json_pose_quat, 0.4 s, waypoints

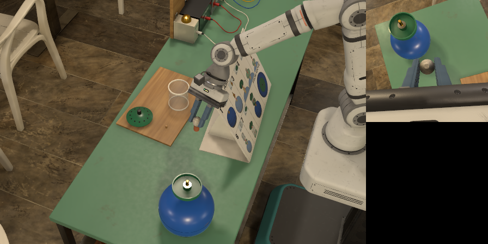R 518 284 310, 16 54 -83, 96 -27 1, 25. Base. Camera 227 1174 1414, 23 -60 -76, -93 -37 1
{"arm": {"position": [0.518, 0.284, 0.310], "rotation": [0.173, -0.760, -0.580, -0.235], "gripper": 0.025}, "base": [0.000, 0.000, 0.000]}

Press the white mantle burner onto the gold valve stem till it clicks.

{"arm": {"position": [0.486, 0.404, 0.282], "rotation": [0.174, -0.758, -0.583, -0.235], "gripper": 0.000}}
